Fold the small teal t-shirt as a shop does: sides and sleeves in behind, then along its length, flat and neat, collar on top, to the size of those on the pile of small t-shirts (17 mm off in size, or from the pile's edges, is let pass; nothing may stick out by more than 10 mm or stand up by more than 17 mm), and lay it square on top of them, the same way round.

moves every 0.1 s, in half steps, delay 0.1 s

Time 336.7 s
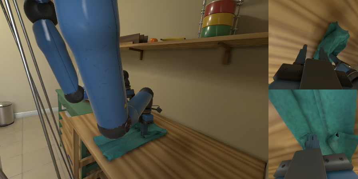C512 R518600410504600496449505586003e486546338 L496580454529595488577470444041e424547409

hold
hold
hold
R503492499503502503500 L504504493501504503497
R506478500509502505500 L509508486504506506500
R511470504511504504500 L512508483506508508500
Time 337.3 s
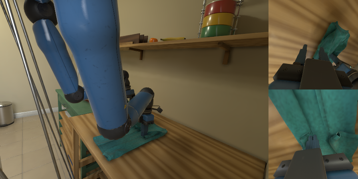C512 R518598410502600498449503586002e486546337 L496581454527596488577471442041e424547408

R513466504513506504500 L512510483508510509500
R517464506515510505500 L509512484508510509500
R522462505517512506500 L509512484506510508500
R528460505519516506500 L509512484506510508500
R532460504520518509500 L510514482507512511497
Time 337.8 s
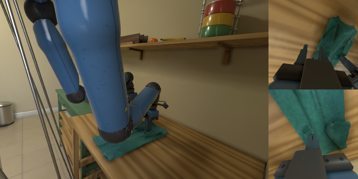C512 R523588411498599512457488589002e488547334 L499584449518598492573481434038e427546407

R533464502520518509500 L511516480507514511500
R532470498518516510500 L511518480507514511500
R531474495515514511500 L508520482507512511500
R532476494515514513500 L507520484507512511500
R533478490514514515500 L506520487507512511500
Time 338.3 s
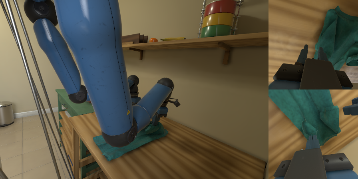C512 R532580411492595530474469591002e492547332 L502589444507600498565494425035e431546405

R533480488512512514500 L505520491505508510500
R531482489512510514500 L504520495504506508500
R527484490511508512500 L503518497504506506500
R520488492506506508500 L501518496504504506500
R513494494504504506500 L499520497504502506500
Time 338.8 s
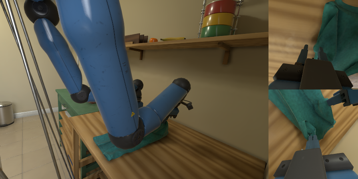C512 R541575408483589542488456589002e497546330 L503595442499600502560503420035e433545404

R508498496 L501520498503502503500
R503500499500502500500 L500518500503502503500
L500510500
hold
hold
